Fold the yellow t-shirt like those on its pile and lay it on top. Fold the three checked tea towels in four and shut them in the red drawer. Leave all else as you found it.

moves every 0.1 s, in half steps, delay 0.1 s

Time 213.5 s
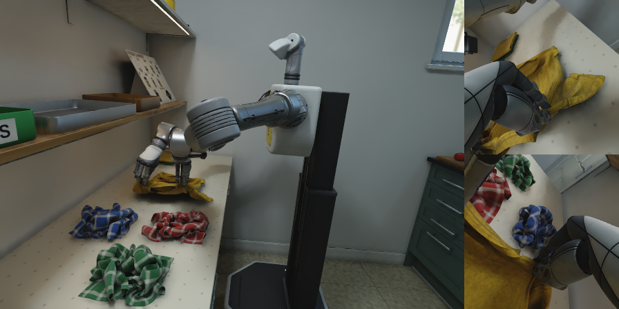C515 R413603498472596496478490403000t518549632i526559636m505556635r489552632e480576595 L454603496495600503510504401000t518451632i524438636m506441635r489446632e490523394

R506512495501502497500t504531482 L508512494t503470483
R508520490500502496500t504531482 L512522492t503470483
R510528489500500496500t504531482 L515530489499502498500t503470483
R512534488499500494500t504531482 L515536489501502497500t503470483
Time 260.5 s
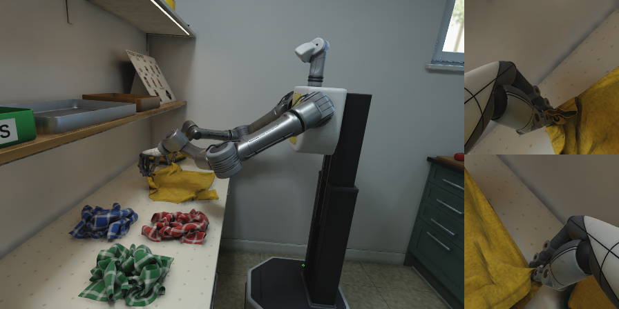C515 R414616606497600499403497474000t517542635i526554636m505551636r489552631e522576645 L405608532480598501594520474000t517458635i526445636m508445636r489448632e496562456

R494508501501498502500t505540479 L485518500t506458478
R497502499t505540479 Lt506458478
Rt505540479 Lt506458478
Rt505540479 Lt506458478
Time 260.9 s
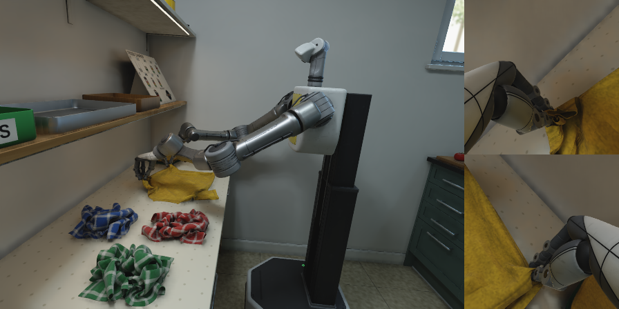C515 R411619606497600499404497473000t517542635i526554636m505551636r489552631e520575643 L400612532479598501594520474000t517458635i526445636m508445636r489448632e495562459

Rt505540479 Lt506458478
Rt505540479 Lt506458477
Rt505540479 Lt506458477
Rt505540479 Lt506458478
R504498500t505540479 L504496498t506458478
R508494499t505540479 L511492499499500498500t506458478
R513490499500502500500t505540479 L519488498t506458478
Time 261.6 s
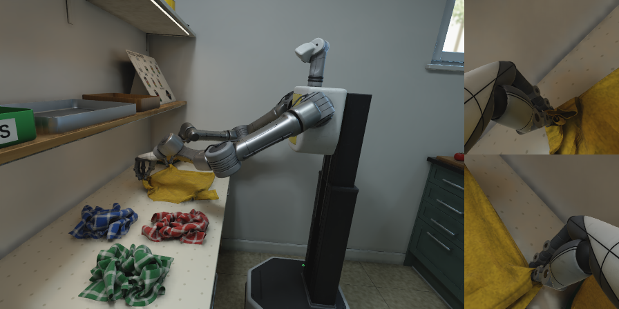C515 R411619606497600499404496473000t517542635i526554636m505551636r489552631e520575643 L401612532479598501594520474000t517458635i526445636m508445636r489448632e496563459

R519486498t505540479 L528484498500500496500t506458478
R523484498500502500500t505540479 L535482499501500493500t506458478
R526484499500502500500t505540479 L539482500499500494500t506458478
R526488499500504500500t505540479 L540486497499500494500t506458478
